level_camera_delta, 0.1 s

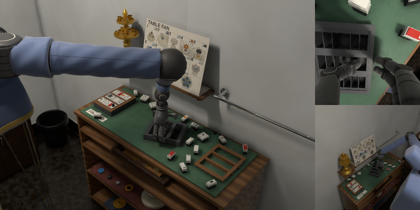R 13 1186 1452, 0 100 -1, -34 -1 -94, 35, tips 0 -30 177, 15 28 178, -15 28 178. Base. Camera 1238, -1 56 83, 100 1 0

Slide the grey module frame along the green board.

R499500499500500500495t500504500i500496500m500496500 B500500500
